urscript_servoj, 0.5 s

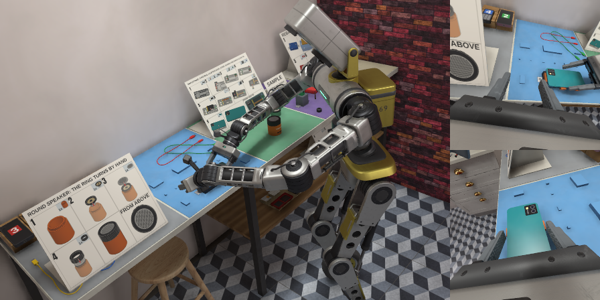R joints 33 42 -52 99 -139 35 11, 544 -121 48, 66 49 -57, 60 -80 1, 84. L joints 74 29 -82 61 -64 38 -49, 648 62 144, 41 -71 -57, -87 -49 0, 60. Torso joints 437. Base. Camera 577 1449 1125, -5 -85 -53, -98 14 -13
servoj([0.5728, 0.7280, -0.9012, 1.7306, -2.4190, 0.6164, 0.1860]) # right
rq_move(60) # right
servoj([1.3002, 0.5008, -1.4388, 1.0733, -1.1109, 0.6646, -0.8503]) # left
rq_move(117) # left
set_torso([0.437])
set_base([0.000, 0.000, 0.0000])

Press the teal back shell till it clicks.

servoj([0.5798, 0.7335, -0.8949, 1.7475, -2.4141, 0.6342, 0.1916]) # right
rq_move(152) # right
set_base([0.000, 0.000, 0.0001])
